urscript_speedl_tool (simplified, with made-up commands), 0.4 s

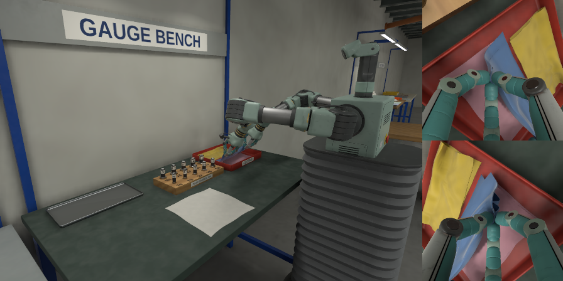R 216 437 1483, -42 83 38, 62 56 -55, 4, tips 0 -8 146, 8 7 147, -9 7 147. L 85 437 1335, -41 83 38, -62 -56 55, 4, tips 0 8 146, 9 -7 147, -8 -7 147. Base. Camera 1372, 0 26 97, 100 0 0

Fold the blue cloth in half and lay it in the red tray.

right: speedl(in_tool([0.000, 0.041, 0.004, 0.06, 0.00, 0.00]), a=5)
right: rq_move(255)
right: set_thumb([0.000, 0.000, 0.000])
right: set_index([0.000, 0.000, 0.000])
right: set_middle([0.000, 0.000, 0.000])
left: speedl(in_tool([0.001, -0.040, 0.006, -0.06, 0.01, 0.01]), a=5)
left: rq_move(255)
left: set_thumb([0.000, 0.000, 0.000])
left: set_index([0.000, 0.000, 0.000])
left: set_middle([0.000, 0.000, 0.000])
set_base([0.000, 0.000, 0.000])
